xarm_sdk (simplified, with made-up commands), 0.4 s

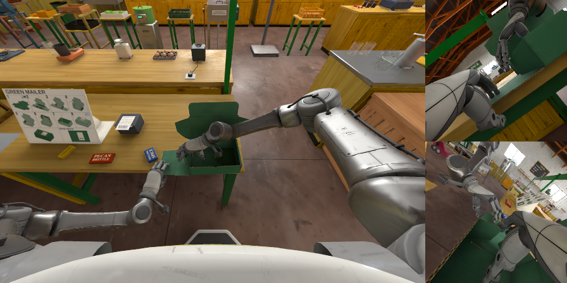R 508 107 843, 2 16 -99, -5 99 15, 104, tips 9 -10 133, 25 113 135, 7 113 135, -11 113 132. L 459 243 792, 68 -6 -73, -73 7 -68, 49, tips 13 -19 134, 25 -84 135, 6 -86 135, -11 -82 132. Base. Head 0 52. Camera 128 1 1463, 62 0 -78, 0 -100 0
right.set_servo_cartesian([508.3, 107.4, 843.0, 171.1, 1.8, -177.5])
right.set_gripper_position(850)
right.move_thumb(8.7, -10.2, 133.0)
right.move_index(25.2, 112.6, 134.8)
right.move_middle(6.9, 112.7, 134.9)
right.move_ring(-11.4, 113.5, 131.7)
left.set_servo_cartesian([459.2, 243.1, 791.8, -137.2, 0.1, -95.1])
left.set_gripper_position(403)
left.move_thumb(13.5, -19.4, 134.1)
left.move_index(25.1, -83.8, 135.4)
left.move_middle(6.1, -85.6, 135.2)
left.move_ring(-11.4, -82.4, 131.5)
base.move(0.0, 0.0, 0.0)
head.move(0.0, 51.5)

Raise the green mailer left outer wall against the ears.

right.set_servo_cartesian([509.8, 107.5, 841.5, 171.2, 1.7, -177.6])
right.move_thumb(9.0, -10.4, 133.2)
right.move_index(25.2, 112.6, 135.0)
right.move_middle(7.0, 112.5, 134.9)
right.move_ring(-11.4, 113.6, 131.7)
left.set_servo_cartesian([460.5, 243.1, 786.4, -138.1, 0.2, -95.3])
left.set_gripper_position(276)
left.move_thumb(13.5, -19.5, 134.1)
left.move_index(24.2, -79.8, 135.5)
left.move_middle(6.4, -76.7, 135.2)
head.move(0.1, 51.5)
